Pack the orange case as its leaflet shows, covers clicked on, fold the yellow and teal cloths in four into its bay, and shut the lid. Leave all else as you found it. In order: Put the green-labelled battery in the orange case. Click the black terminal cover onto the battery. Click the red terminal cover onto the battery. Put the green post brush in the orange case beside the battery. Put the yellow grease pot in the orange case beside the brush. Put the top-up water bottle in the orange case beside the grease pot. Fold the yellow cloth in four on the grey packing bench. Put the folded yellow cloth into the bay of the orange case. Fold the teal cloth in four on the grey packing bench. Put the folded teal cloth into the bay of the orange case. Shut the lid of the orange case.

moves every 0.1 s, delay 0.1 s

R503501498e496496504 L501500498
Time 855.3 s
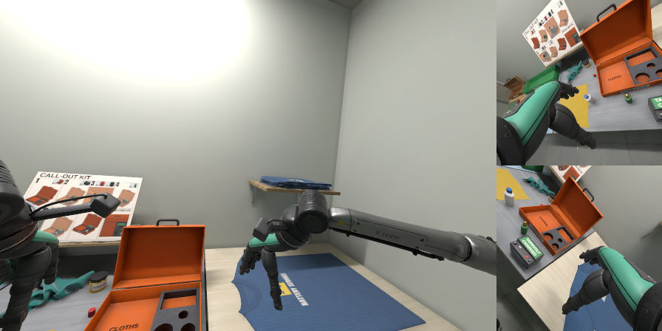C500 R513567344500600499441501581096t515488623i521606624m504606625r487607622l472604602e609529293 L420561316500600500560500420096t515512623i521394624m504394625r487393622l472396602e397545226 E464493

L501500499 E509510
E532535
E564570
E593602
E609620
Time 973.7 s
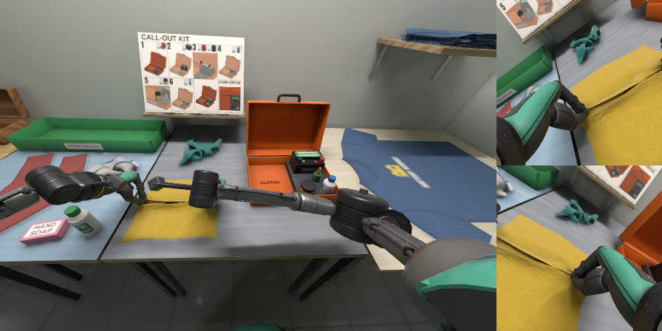C541 R471611332486599503500497600000t516540624i524546624m505547625r490541557l479541552e564577299 L420611333514599503501503400000t516462624i524455624m507449625r490458556l478459551e380552228 E484533

Rr500501499
hold
Rr500501499
R500499499 L501499498
R500486499 L501487498
R500469499e495488508 L500470499
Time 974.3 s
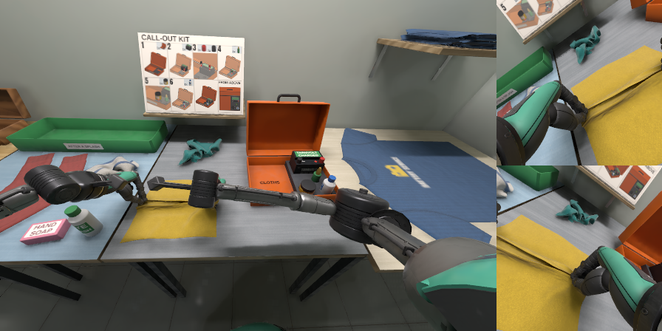C541 R471611332486599503500497600000t516540624i524546624m505547625r490543556l478542551e563577299 L420611333514599503501503400000t516462624i524455624m507449625r490457556l478458551e380552228 E484533

R501459500e493483511 L500459501i497506497
R501458503 L501459502
R502465510 L503465509
R503471519499499500500 L504471517
R505480529 L505479527499499500500
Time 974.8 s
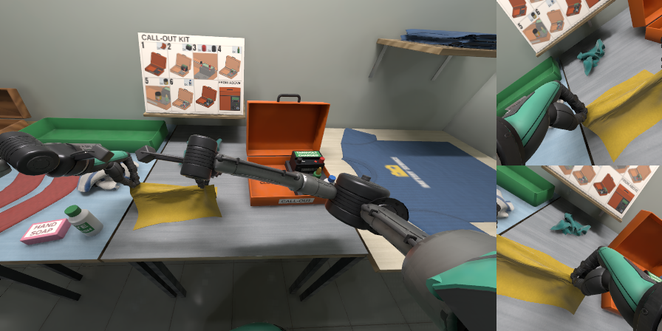C541 R471592335486599503500497600000t516540624i524546624m505547625r490543556l478542551e561570303 L421592336514599503501503400000t516461624i523454624m507449625r490457556l478458551e379547229 E484533

R506486537499499500500 L506486535e517499542
R507490542 L508490540499499500500e521498545
R508491543499499500500 L507490541
R508491542 L507491541499499500500
R507491542 L507491541
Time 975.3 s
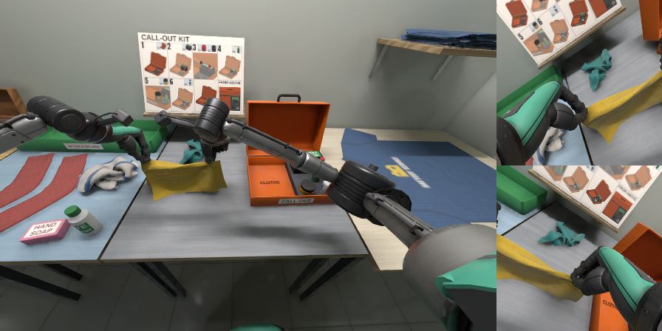C541 R474585355486599500498499600000t516540624i524546624m505547625r490543556l478542551e561564306 L423585354514599501502501400000t515461624i523454624m507449625r490457556l478458551e386546246 E484533

R507491542500499500500 L507491541500499501500
R507491541e488484506 L506491540500499501500
R505494528500499501500 L505494527
R503497512
L500500499
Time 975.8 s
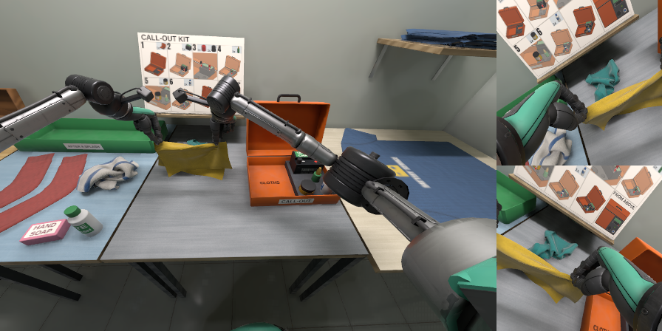C541 R477582373486599499496500600000t516540624i524546624m505547625r490543556l478542551e558557308 L426581372514599499503499400000t516461624i523454624m507449625r490457556l478458551e401543263 E484533

hold
hold
hold
hold
L501501498
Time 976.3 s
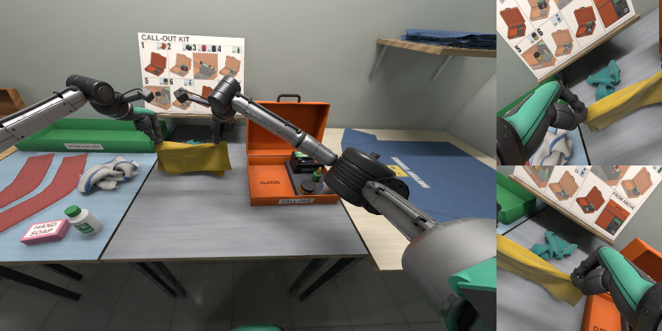C541 R477581374486599500496500600000t516540624i524546624m505547625r490543556l478542551e559557308 L426581373514599500503500400000t516461624i523454624m507449625r490457556l478458551e401543264 E484533

R500501498
hold
hold
hold
hold
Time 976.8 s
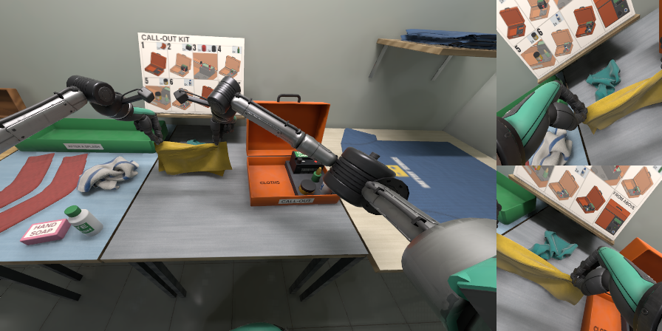C541 R477582374486599500496500600000t516540624i524546624m505547625r490543556l478542551e559558308 L426581373514599500503500400000t516461624i523454624m507449625r490457556l478458551e401543264 E484533

hold
hold
hold
hold
hold
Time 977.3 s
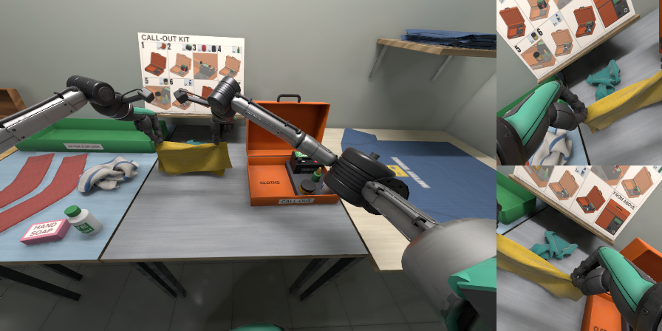C541 R477582373486599500496500600000t516540624i524546624m505547625r490543556l478542551e559558308 L426581373514599500503500400000t516461624i523454624m507449625r490457556l478458551e401543264 E484533

hold
hold
hold
hold
hold
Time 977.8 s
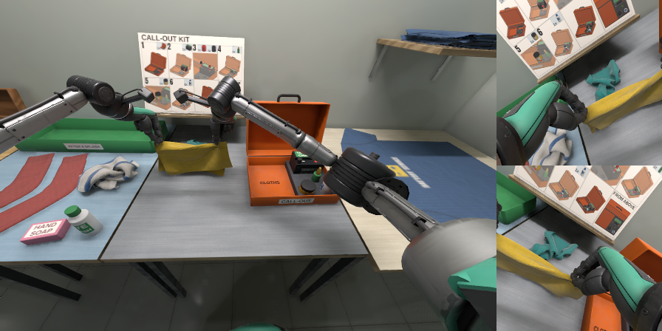C541 R477582373486599500496500600000t516540624i524546624m505547625r490543556l478542551e559558308 L426581373514599500503500400000t516461624i523454624m507449625r490457556l478458551e401543264 E484533

hold
hold
hold
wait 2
R501513491 L501513490
R501526483 L502526483
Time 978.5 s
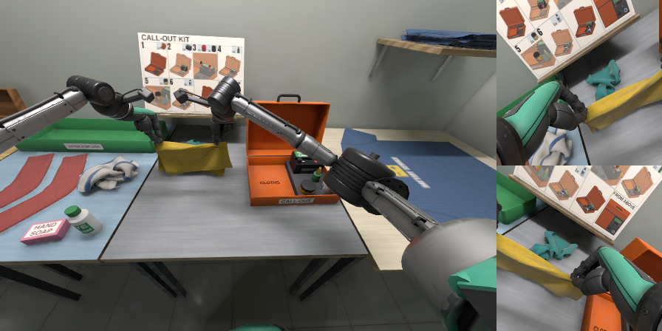C541 R477582373486599500496500600000t516540624i524546624m505547625r490543556l478542551e559558308 L426581373514599500503500400000t516461624i523454624m507449625r490457556l478458551e401543264 E484533

R502534477502501500500 L501534476502499500500
R501531474505501500500 L501530473506499500500e482515478
R502529468510502500500 L500528467510498500500
R501526462514502500500 L501526462514498500500
R502525460516502500500e514519488 L502525459516498500500
